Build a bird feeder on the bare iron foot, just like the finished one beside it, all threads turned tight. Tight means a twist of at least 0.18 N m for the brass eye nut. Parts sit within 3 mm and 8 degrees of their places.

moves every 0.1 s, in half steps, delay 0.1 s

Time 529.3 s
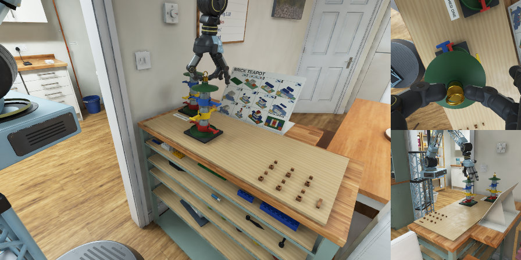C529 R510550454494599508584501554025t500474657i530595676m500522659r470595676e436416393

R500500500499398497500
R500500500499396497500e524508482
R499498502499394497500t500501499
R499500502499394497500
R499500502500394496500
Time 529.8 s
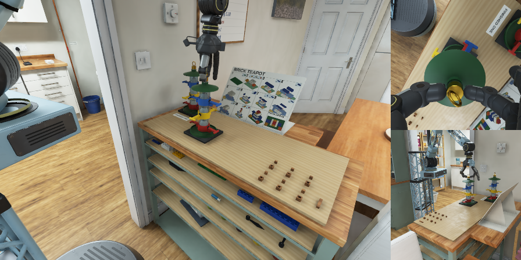C529 R510550453492600501516501599025t500474657i530595676m500522659r470595676e441418390

R497500501501396496500
R497500501501398498500t500502500
R500500500501400498500
R500500500501400498500
R498498499503400499500t500502499
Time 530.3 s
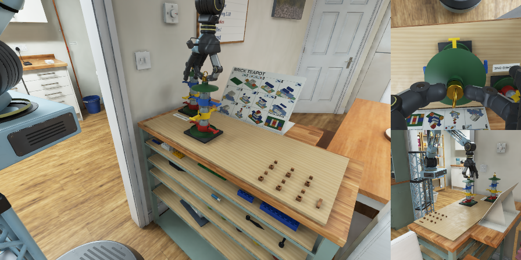C529 R510550453497600496430500572024t500474657i530595676m500522659r470595676e445419385

R498500499504402500500
R498500499504402500500
R498500499503402499500
R499498502502404501500e526510463
R500500500502404501500
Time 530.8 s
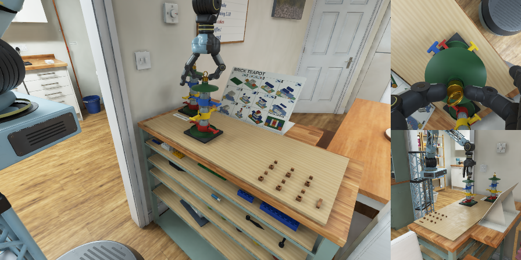C529 R510550453501600498402500482024t500475656i530595676m500522659r470595676e450420375

R501500498504408501500
R499500497504438501500t500501500
R498500499
R499500502500496500500
Rt500501500
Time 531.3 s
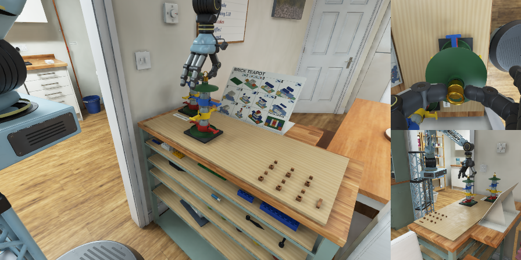C529 R510550453500600500424500434024t500475656i530595676m500522659r470595676e454422370

Rt500500501i500530481r500530481
R500500500500506500500t500502500i500527484m500496498r500527484
R500500500500510500500t500505499i500512492m500492497r500512492
R500500500500512500500t500506498i500495504m500490496r500496503
R500500500500516500500t500506498i500492506r500492506
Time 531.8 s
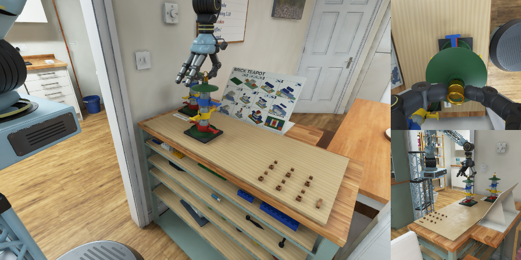C529 R510550453500600500422500437022t500476657i530619662m500521659r470619662e453422370

R500500500500544500500i500492505r500492505
R500500500500576500500i500494504r500492505
R499500502500594500500i500493504r500492505
R499500502500598500500i500492505r500492505
R500500500500598500500r500492504
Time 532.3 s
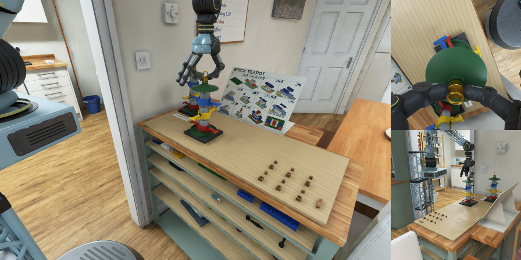C529 R510550453500600500401500489021t500477657i530606671m500521659r470605671e448419377

R498500499500598500500
R497500501500598500500
R499500502500598500500i500499500m500491497r500496502
R499500502500598500500
R499500502500598500500i500499500
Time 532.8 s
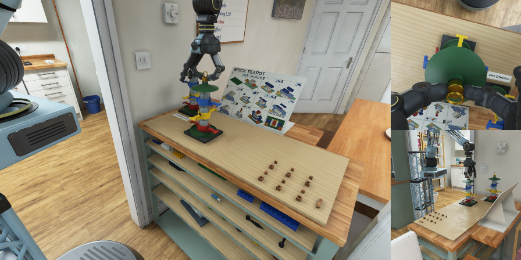C529 R510550453500600500423500563021t500477657i530600674m500520659r470598675e444417383

R499500502500598500500i500497501
R499500502500598500500
R499500502500598500500i500496502
R499500502500598500500
R499500502500598500500
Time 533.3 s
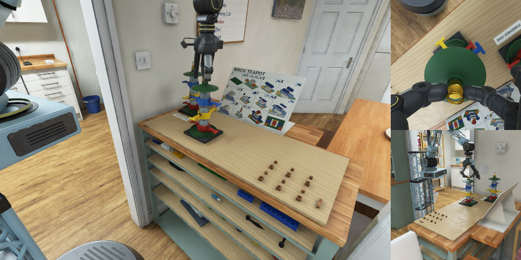C529 R510550453499600500509500600021t500476657i530596676m500520659r470595676e437416391

R499500502500598500500
R499502502498598499500
R499502502498598499500
R501500503500598500500
R501500503501598498500
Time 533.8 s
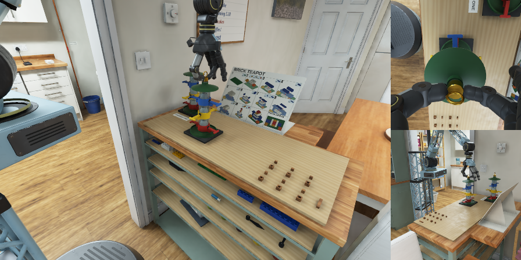C529 R510550453499600500577501564021t500476657i530595677m500520659r470595676e433416397

R501500503500598500500e485502522
R499500502500598500500
R501502503500598500500
R501502503498598499500
R501502503498598499500
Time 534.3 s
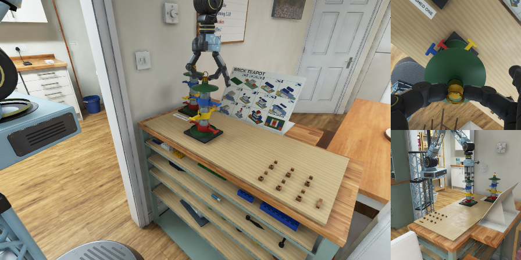C529 R510550453500600500596500472021t500476657i530595677m500520659r470595676e428416404

R502502501500598500500
R500500500500598500500
R500500500500598500500
R502502501500598500500
R500502500500598500500
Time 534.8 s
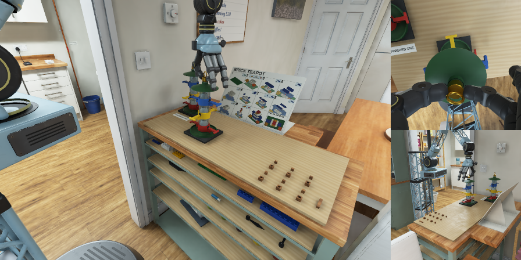C529 R510550453500600500539501408021t500476657i530595677m500520660r470595676e422417411

R500502500500598500500
R500502500498598499500
R500500500498598499500e484510530
R500500500500582500500
R503502499500548500500
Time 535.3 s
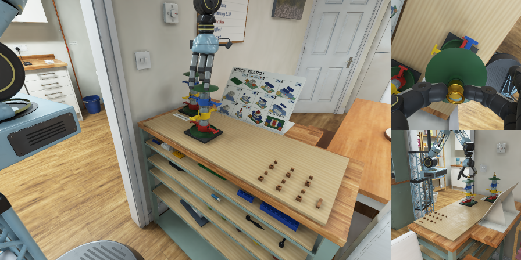C529 R510550453500600500455500411021t500477657i530595677m500520660r470595676e417419418

hold
hold
R501500498
R500500500500496500500t500504498m500495498
R500500500500492500500t500501500m500499500
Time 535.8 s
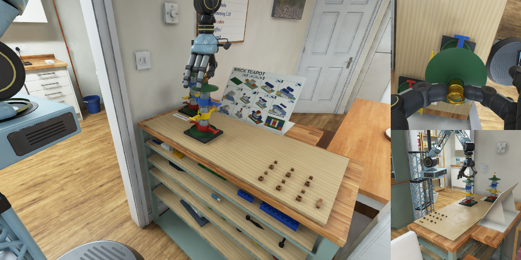C529 R510550453500600500444500417021t500477657i530595677m500520660r470595676e417420419

R501500498500476500500t500499500m500501500
R501502498500442500500
R501502498500414500500t500499500
R500500500499404502500t500499500m500501500
R500498500499404502500t500498500
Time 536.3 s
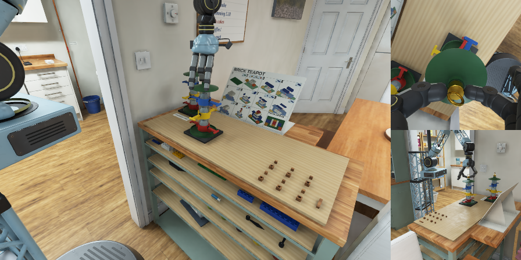C529 R510550453500600500486500401024t500475657i530595677m500522660r470595676e421418414

R500498500500404500500
R500500500502402501500
R500500500502402501500t500500499i500504498m500501500r500504498
R502500501500404500500t500501500i500514493r500513493
R501498503500404500500i500517491r500517491
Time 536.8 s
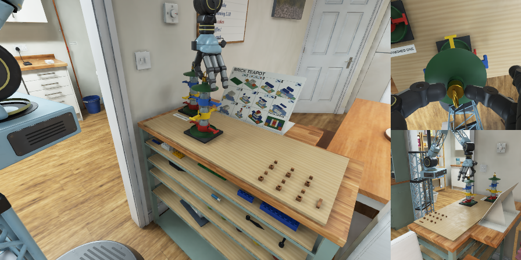C529 R510550453500600500560500420026t500473657i530595676m500523660r470595676e425417408

R499498502500402500500t500500501i500516490r500518489
R500500500500402500500i500511492r500513490
R500500500500404500500i500509493r500509493
R500500500500404500500i500508494r500507495
R500500500500404500500
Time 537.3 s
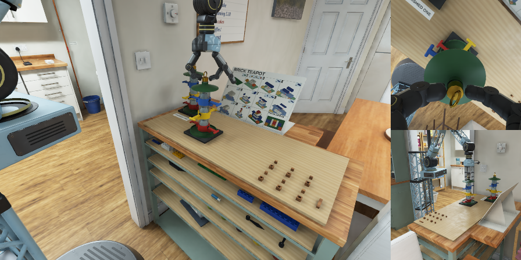C529 R510550453500600500600500495027t500474658i530617664m500524660r470618662e429416402

R500500500499404502500
R500500500499404502500i500501499r500501499
R499500502500404500500i500502498r500502498
R499500502500402500500
R500500500500402500500i500503497r500501499
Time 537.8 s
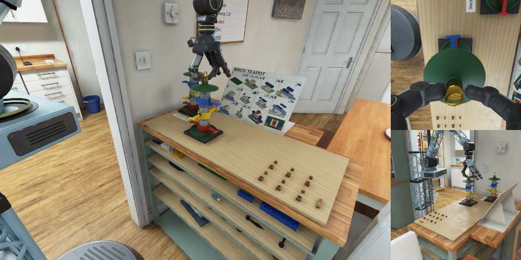C529 R510550454500600500562500579027t500473658i530621661m500524660r470620661e435416394

R500500500500404500500
R500500500500404500500t500501500r500502498
R497500501500404500500i500504496
R497500501500404500500
R500500500500404500500i500505496r500503498
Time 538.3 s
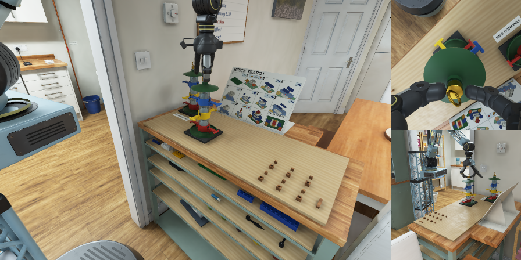C529 R510550454500600500479500598027t500473658i530620661m500524660r470618663e439416388

R500500500500402500500e525508469
R500500500500402500500t500501499r500503497
R498500499500404500500i500502498r500502498
R498500499500404500500
R498500499498404499500
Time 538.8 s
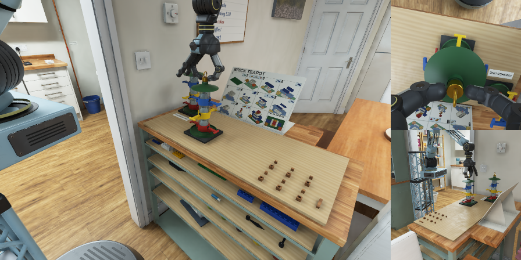C529 R510550453500600500412500547027t500474658i530622660m500524660r470621660e445418380

R500500500498404499500i500503497
R500500500500404500500t500501500
R500500500499404502500
R501500498499402502500
R500502500500412500500
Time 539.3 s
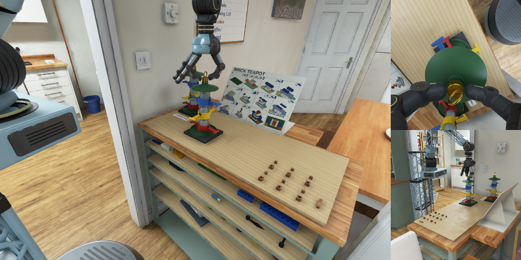C529 R510550453500600500404500471027t500474657i530620661m500524660r470622660e450420374

R501500498500446500500t500499500
Ri500505496r500501499
R499500502500498500500r500502498
hold
Ri500501499
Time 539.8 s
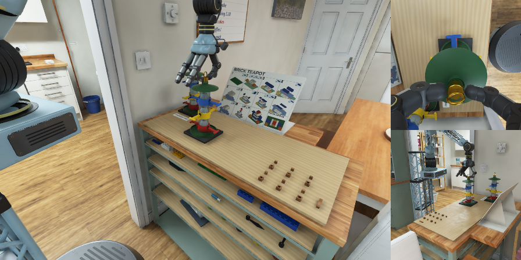C529 R510550453500600500425500434027t500474658i530624658m500524660r470623658e454422371

Rm500499500r500502499
R500500500500504500500t500504500m500496500
R501500498500508500500t500505500m500495500
R501500498500512500500m500498500
R500500500500512500500t500500499m500498499
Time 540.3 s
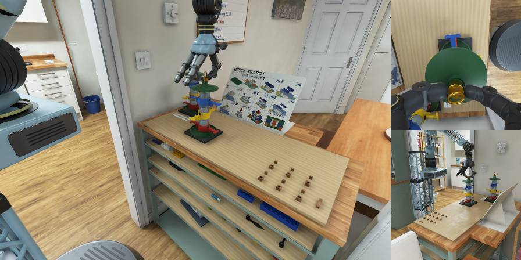C529 R510550453500600500421500438022t500476658i530624657m500522661r470625657e453422371

R500500500500534500500t500502498i500497503m500494496r500496503
R498500499500566500500t500504497i500493506m500489494r500493506
R498500499500590500500t500505498i500493506m500489495r500493506
R499498502500598500500t500506498i500492506r500492506
R500498500501598498500i500492506r500492506
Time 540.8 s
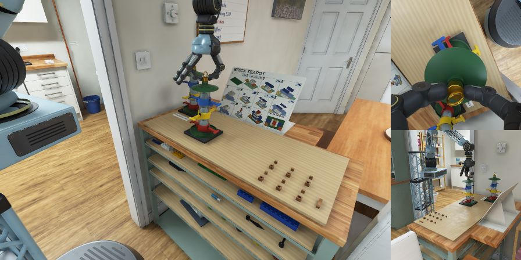C529 R510550453500600500401500483021t500476657i530618663m500520659r470618662e450420375

R500498500501598498500i500492506r500492506
R499498502500598500500i500492505r500492505
R499500502500598500500i500493504r500492505
R500500500500598500500t500506497r500492505
R499498502500598500500i500494503r500492504e483494521
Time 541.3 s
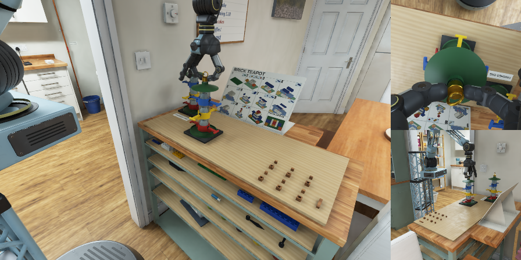C529 R510550453500600500431500572021t500476657i530605671m500520659r470605672e442417384

R499498502500598500500i500493504
R500500500500598500500
R500498500500598500500i500495502r500495502
R500498500500598500500
R502500501500598500500
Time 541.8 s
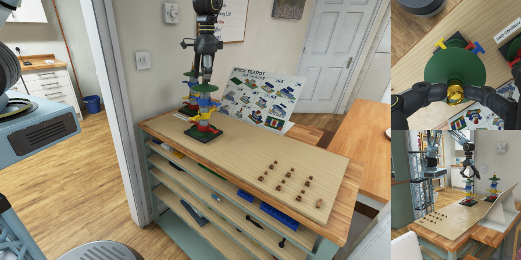C529 R510550453500600500512500599021t500476657i530597675m500520659r470596676e438416390

R500500500500598500500i500498501m500491496
R500498500500598500500
R500498500500598500500
R500500500500598500500
R500500500500598500500
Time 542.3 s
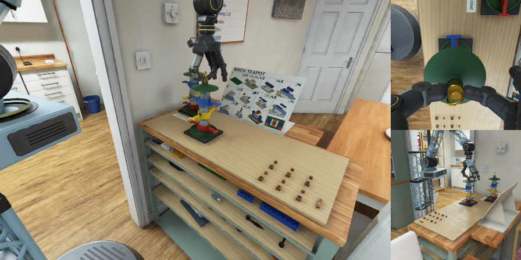C529 R510551453500600500584500554021t500476657i530595676m500520660r470595676e433416397

R500498500498598499500
R500498500498598499500
R500500500500598500500
R500500500500598500500
R500500500500598500500
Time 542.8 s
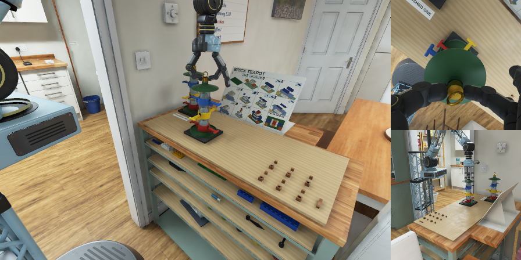C529 R510551453500600500595500469021t500476657i530595676m500520660r470595676e428416404

R500500500500598500500
R500498500500598500500
R500500500500598500500
R500500500500598500500e484506524
R500498500500598500500
